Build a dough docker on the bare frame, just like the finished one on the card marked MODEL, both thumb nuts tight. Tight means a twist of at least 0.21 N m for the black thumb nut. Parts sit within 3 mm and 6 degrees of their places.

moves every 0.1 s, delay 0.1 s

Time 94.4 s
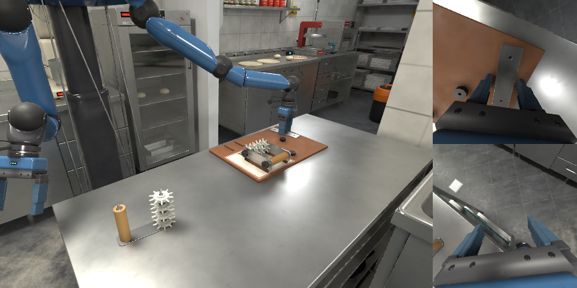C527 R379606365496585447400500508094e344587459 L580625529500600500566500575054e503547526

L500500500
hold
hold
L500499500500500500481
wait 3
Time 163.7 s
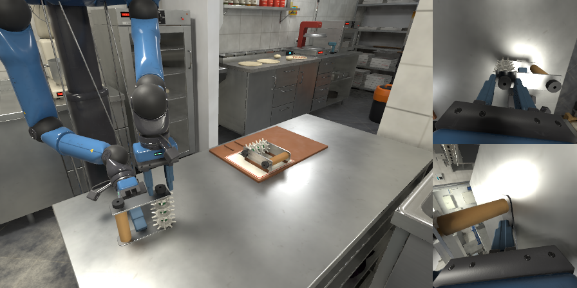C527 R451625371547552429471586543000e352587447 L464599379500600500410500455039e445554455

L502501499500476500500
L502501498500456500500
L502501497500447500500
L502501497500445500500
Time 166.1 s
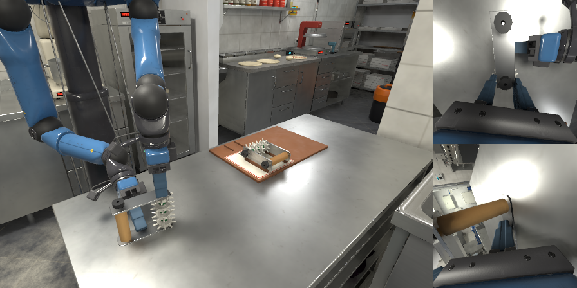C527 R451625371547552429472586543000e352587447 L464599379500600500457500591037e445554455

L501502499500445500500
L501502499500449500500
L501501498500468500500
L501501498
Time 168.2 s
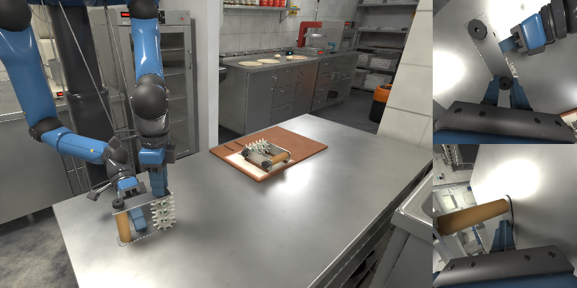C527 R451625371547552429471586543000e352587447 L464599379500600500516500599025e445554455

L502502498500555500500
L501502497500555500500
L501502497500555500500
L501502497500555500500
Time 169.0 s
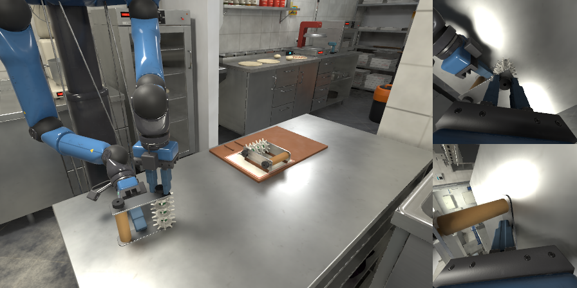C527 R451625371547552429471586543000e352587447 L464599379500600500596500472025e445554455

L501502497500555500500
L501502497500555500500
L501502497500555500500
L501502497500555500500
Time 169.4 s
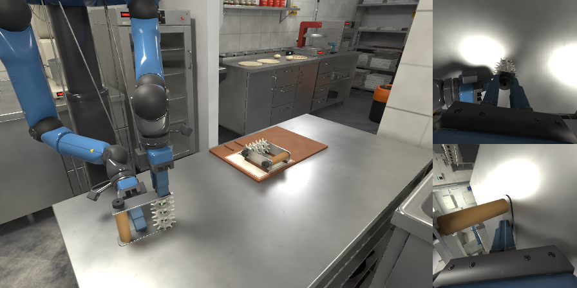C527 R451625371547552429471586543000e352587447 L464599379500600500552500415025e445553455

L501502498500556500500
L501502498500556500500
L501502498500555500500
L501502498500555500500
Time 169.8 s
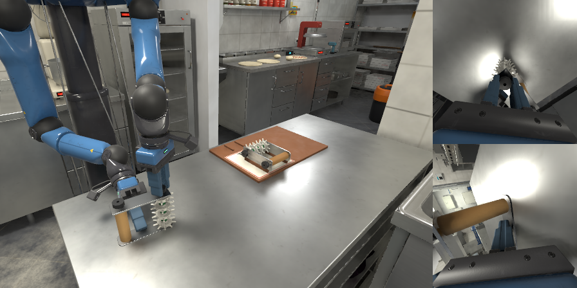C527 R451625371547552429471586543000e352587447 L464600379500600500460500408025e445554455

L501502498500555500500
L501502498500542500500
L501502498500520500500
hold
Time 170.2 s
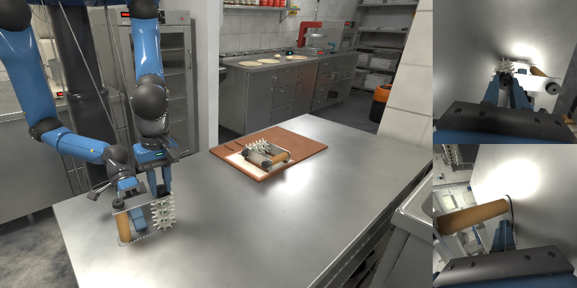C527 R451625371547552429471586543000e352587447 L464600379500600500411500454025e445554455

hold
L501502498500500500514
L501502498500500500512
hold
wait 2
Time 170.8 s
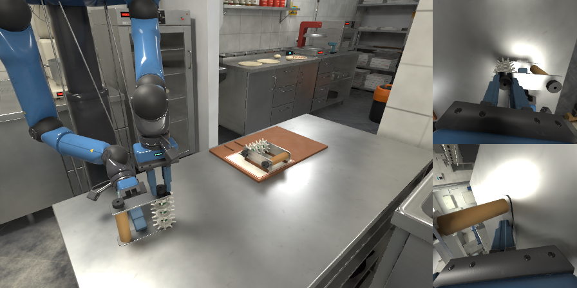C527 R451625371547552429471586543000e352587447 L464600379500600500410500456028e445554455

hold
L502501498500496500500
L502501498500476500500
L502501499500455501500
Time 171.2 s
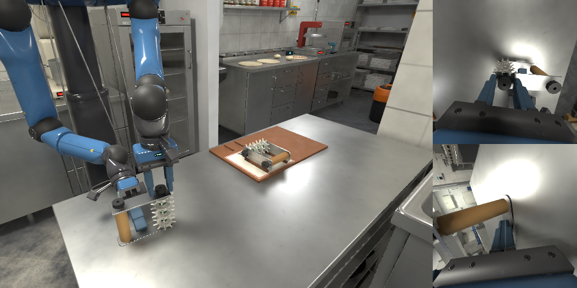C527 R451625371547552429472586543000e352587447 L464600379500600499411500454037e445554455

L502501499500447501500
L502501498501445500500
L501501498501445500500
L501501498500445500500
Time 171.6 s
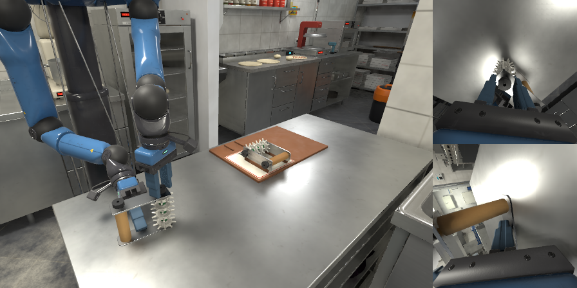C527 R451625371547552429471586543000e352587447 L464600379500600500467500406037e445553455

L501501499500445500500
L501501499500445500500
L502502499500445500500
L502502498500446501500
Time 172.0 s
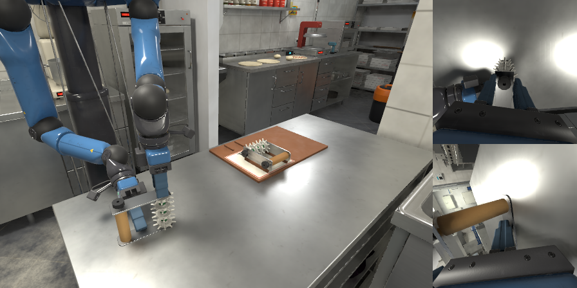C527 R451625371547552429471586543000e352587447 L464600379501600500549500413037e445554455

L501501498500445501500
L501501498500445500500
L501501499500445500500
L501501499500445501500
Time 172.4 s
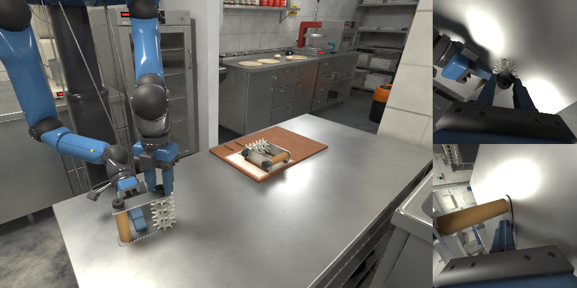C527 R451625371547552429471586543000e352587447 L464600379500600500598500479037e445553455

L502501499500445501500
L502502498501445500500
L501502498501445500500
L501501498500445500500
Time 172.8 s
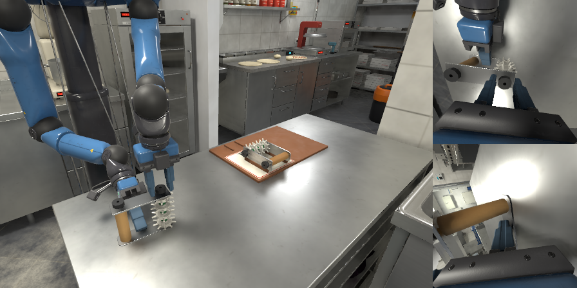C527 R451625371547552429471586543000e352587447 L464600379500600500581500559037e445553455

L501501499500445500500
L502501499500445500500
L502501498500445500500
L501501498499445500500
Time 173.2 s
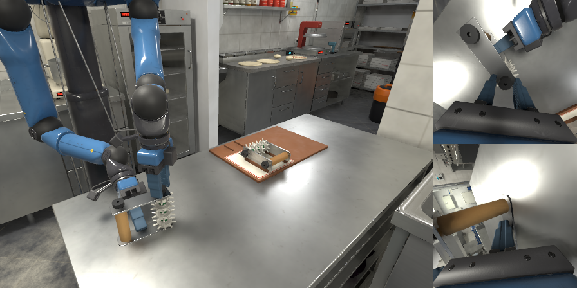C527 R451625371547552429471586543000e352587447 L464600379500600500509500600037e445553455

L501501499499446500500
L501502499500446501500
L502502499500445501500
L502501498500449500500
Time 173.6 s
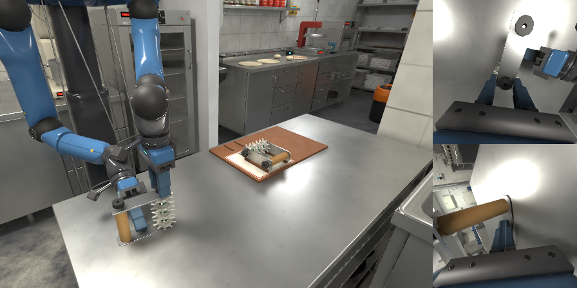C527 R451625371547552429471586543000e352587447 L464600379500600500432500573037e445554455

L501501498501468500500
hold
hold
L501501499500500500500
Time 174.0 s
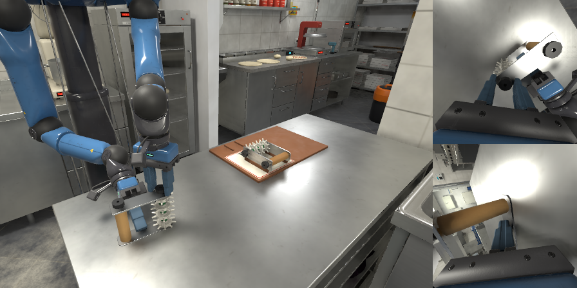C527 R451625371547552429471586543000e352587447 L464600379500600500405500532037e445553455

hold
hold
L502502498500500500485
hold
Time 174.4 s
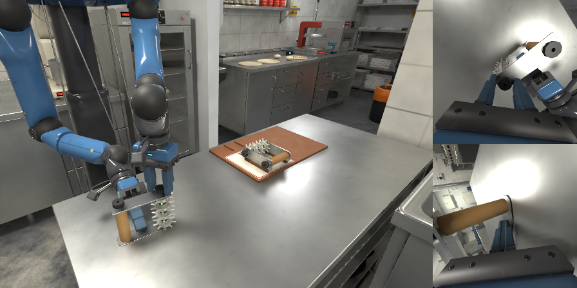C527 R451625371547552429471586543000e352587447 L464600379500600500405500532037e445553455

hold
hold
hold
hold
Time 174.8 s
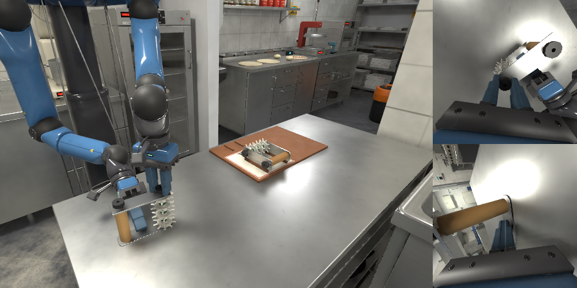C527 R451625371547552429472586543000e352587447 L464600379500600500405500532026e445553455

L502501498500504500500
L502501499500524500500
L502501499500544500496
L502501499500553500500
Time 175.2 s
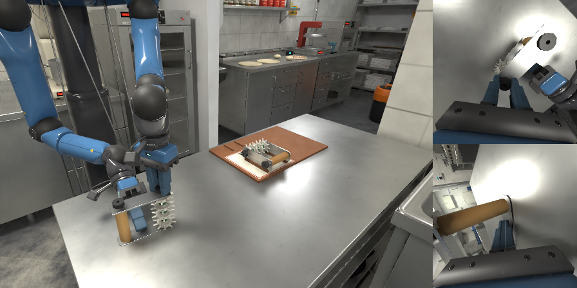C527 R451625371547552429472586543000e352587447 L464600379500600500416500555025e445554455

L502501499500555500500
L502501499500555500500
L502501499500555500500
L502501498500555500500
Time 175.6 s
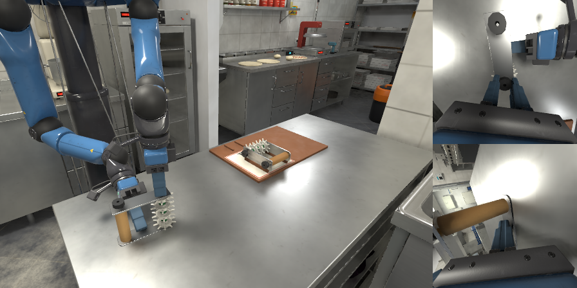C527 R451625371547552429472586543000e352587447 L464600379500600499485501599025e445554455

L502501498501555500500
L502501498500555500500
L502501498500555500500
L502501498500555500500
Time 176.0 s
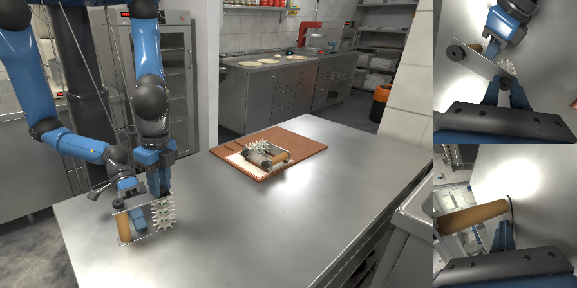C527 R451625371547552429472586543000e352587447 L464600379500600500555500583025e445554455

L502501498500555500500
L502501497500555500500
L501501497500555500500
L501501497500555500500
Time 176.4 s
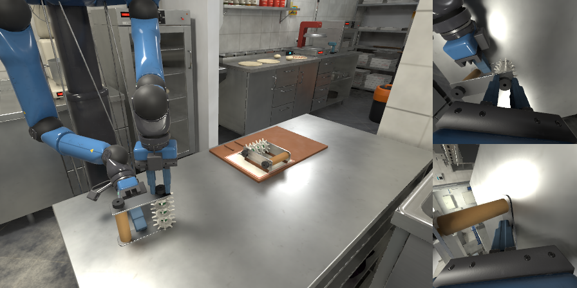C527 R451625371547552429472586543000e352587447 L464600379500600500600500503025e445554455

L501501497500555500500
L501501497500555500500
L501501497500555500500
L500501497499555500500
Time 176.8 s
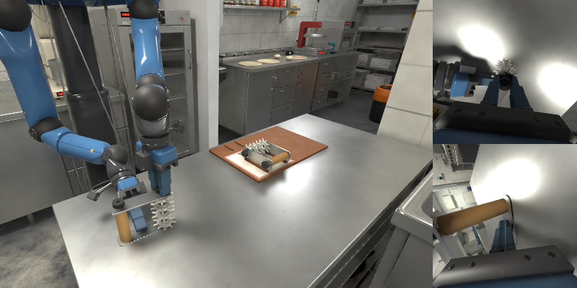C527 R451625371547552429471586543000e352587447 L464600379500600500569500428025e445553455

L500501498499556500500
L500501498500555500500
L500501498500555500500
L500501498500555500500
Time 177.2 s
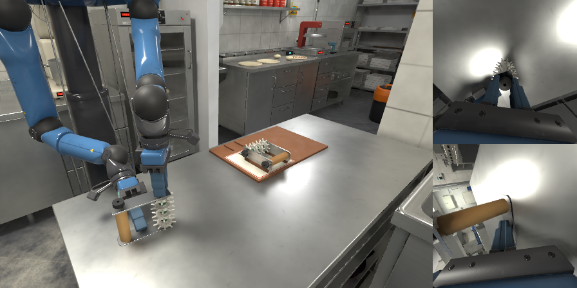C527 R451625371547552429471586543000e352587447 L464600379500600500502500400025e445554455

L500501498500555500500
L500501499500555500500
L500501499500552500500
L500501499500532500500
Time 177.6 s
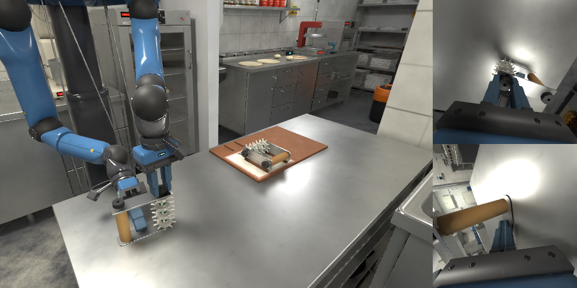C527 R451625371547552429471586543000e352587447 L464600379500600500426500432025e445554455

hold
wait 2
L501501499500500500514
L501501499501500500512
hold
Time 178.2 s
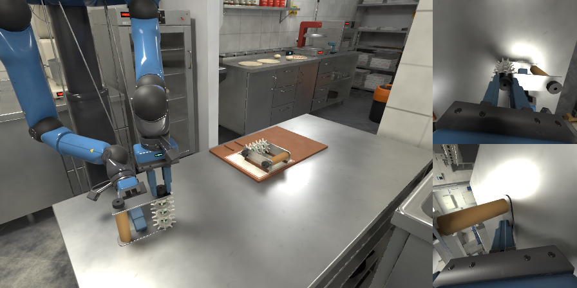C527 R451625371547552429471586543000e352587447 L464600379500600499410500456025e445554455

hold
hold
hold
L501501499500487501500
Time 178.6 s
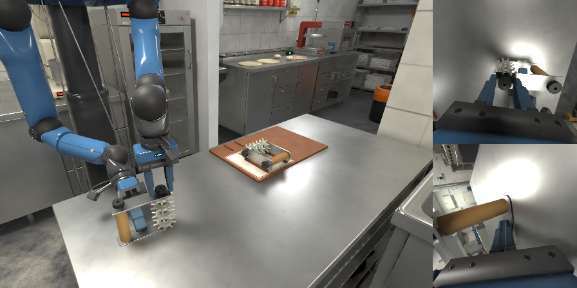C527 R451625371547552429472586543000e352587447 L464600379501600500410501456037e445554455

L501501498500465501500
L502502498500450500500
L502501498500446500500
L502501498500445500500
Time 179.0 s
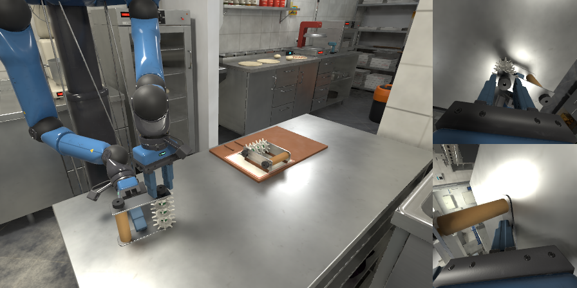C527 R451625371547552429472586543000e352587447 L464600379500600500439500421037e445554455

L502501498500445500500
L501501498500445500500
L501501499500445500500
L501502499500445501500
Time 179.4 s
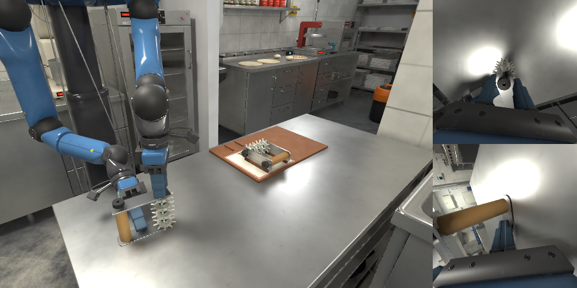C527 R451625371547552429472586543000e352587447 L464600379500600500519499402037e445554455

L501502499500445501500
L502501498501445500500
L502501498501445500500
L501501498500446500500
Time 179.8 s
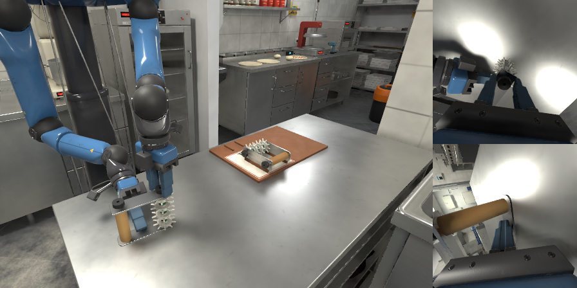C527 R451625371547552429471586543000e352587447 L464600379500600500586500450037e445553455

L501501499500446500500
L501501499500445501500
L501502499500445501500
L502502498500445500500
